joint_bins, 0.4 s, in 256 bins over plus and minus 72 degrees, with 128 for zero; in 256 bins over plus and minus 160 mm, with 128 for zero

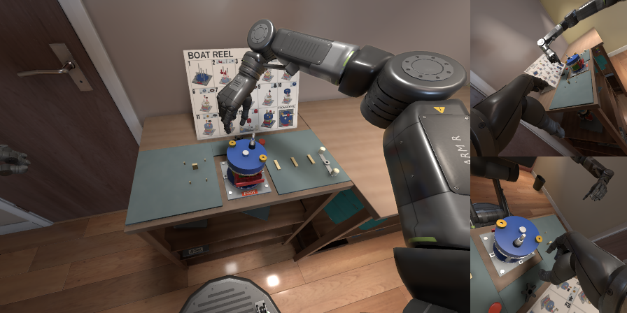R joints 115 27 -105 62 143 -88 -88, 544 -119 139, -1 0 -100, -51 86 0, 26, tips 15 18 125, 15 75 126, 6 44 74, -10 40 66, -21 39 60. L joints 89 100 -72 109 153 -62 -68, 389 345 186, 21 -45 -87, -37 78 -50, 96, tips 15 12 123, 21 -106 124, 4 -106 125, -13 -107 122, -28 -104 102. Torso joints 183. Base. Head -13 40. Camera 156 -17 461, 63 -17 -76, -22 -97 4

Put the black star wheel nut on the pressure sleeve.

122 133 130 128 121 144 146 54 128 129 128 127 128 128 128 128 128 127 128 128 128 128 128 128 128 128 128 128 128 128 255 128 128 128 128 128 128 128 128 128 128 128 128 128 128 128 127 128 128 128 128 128
